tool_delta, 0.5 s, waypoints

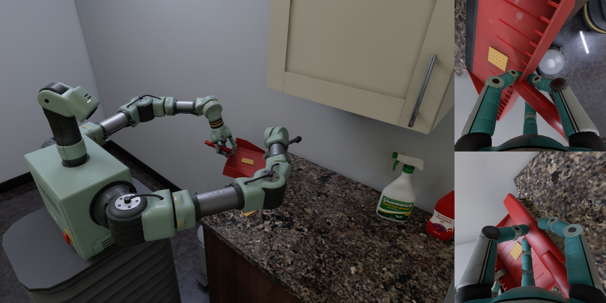R 199 696 1074, 16 74 66, -18 68 -72, 24, tips 0 -11 141, 22 10 146, -24 5 145. L -13 724 1135, 28 96 -5, -70 17 -69, 1, tips 0 3 145, 12 -8 146, -7 -4 146. Camera 810, -1 53 85, 100 2 0

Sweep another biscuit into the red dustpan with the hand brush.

R493593438500510510487t500498501i485496494m517501494 L462596468498507517540t500470476i463524461m531521471
